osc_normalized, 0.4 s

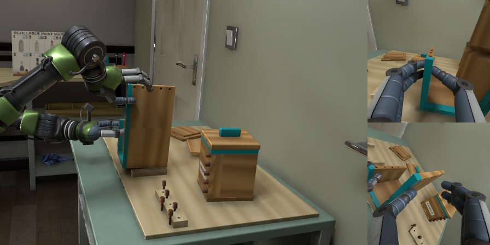R 596 -52 1068, 87 35 -36, 49 -50 72, 49, tips 0 -33 145, 12 33 146, -12 33 146. L 600 101 916, 100 0 -1, 0 -100 4, 5, tips 0 11 142, 12 -11 145, -12 -12 145. Base. Camera 312 -1055 1296, 37 89 -28, 93 -37 6

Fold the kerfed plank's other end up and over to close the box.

[0.027, 0.287, -0.189, 0.089, 0.161, -0.006, 0.19, 0.000, -0.008, 0.006, 0.000, 0.000, 0.000, 0.000, 0.000, 0.000, 0.000, -0.013, -0.020, 0.045, -0.002, 0.007, 1.00, 0.000, 0.000, 0.000, 0.000, 0.006, -0.007, 0.000, 0.000, 0.000, 0.000, 0.000, 0.000]
